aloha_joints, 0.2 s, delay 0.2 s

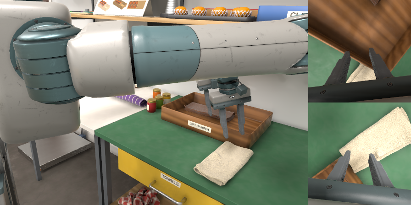R joints 97 24 -110 99 78 -74 12, 659 -114 125, 23 -10 -97, -88 40 -25, 47. L joints 78 21 -79 80 69 -82 -56, 742 65 125, 22 -10 -97, 88 -40 24, 49. Torso joints 711. Base. Camera 28 -644 529, 45 82 -36, 88 -48 3
[1.353, 0.358, -1.385, 1.400, 1.209, -1.435, -0.980, 0.38, 1.684, 0.423, -1.922, 1.732, 1.365, -1.292, 0.216, 0.37, 0.711, 0.000, 0.000, 0.000]

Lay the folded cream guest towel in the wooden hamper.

[1.345, 0.332, -1.391, 1.394, 1.253, -1.404, -1.225, 0.39, 1.675, 0.415, -1.918, 1.863, 1.363, -1.390, 0.612, 0.37, 0.711, 0.000, 0.000, 0.000]
